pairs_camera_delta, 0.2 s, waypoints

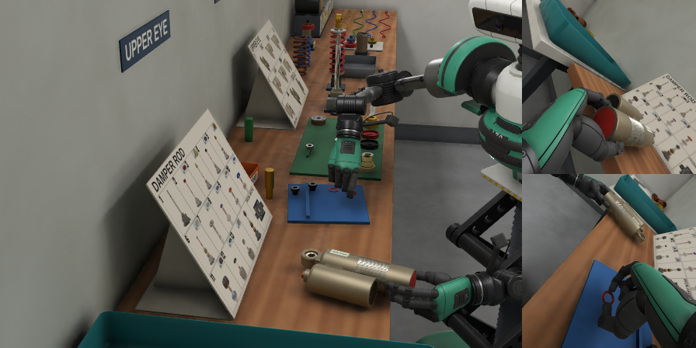R 217 52 1715, -1 92 40, -19 39 -90, 10, tips 17 29 107, 18 64 108, 6 44 64, -10 42 58, -21 41 52. L 266 212 1371, -89 -14 42, 45 -35 82, 49, tips 16 -12 125, 24 -76 125, 8 -74 126, -10 -43 56, -22 -42 51. Base. Camera 767, 0 -92 -40

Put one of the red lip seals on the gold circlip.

R: position x=-20 y=+7 z=-51 rotation rx=+0.0 ry=+0.5 rz=+0.3 grip=-10 thumb thumb_x=+0 thumb_y=+3 thumb_z=-1 index index_x=+1 index_y=-4 index_z=-1 middle middle_x=+0 middle_y=+0 middle_z=+0 ring ring_x=+0 ring_y=+0 ring_z=+0 little little_x=+1 little_y=+0 little_z=+0 | L: position x=+1 y=+1 z=+0 rotation rx=+0.1 ry=+0.1 rz=+0.0 grip=-15 thumb thumb_x=+4 thumb_y=-44 thumb_z=-13 index index_x=-3 index_y=+25 index_z=-7 middle middle_x=-2 middle_y=+18 middle_z=-6 ring ring_x=+0 ring_y=+0 ring_z=+0 little little_x=+1 little_y=+1 little_z=+1 | base forward=+0 left=+0 turn_left=+0.0
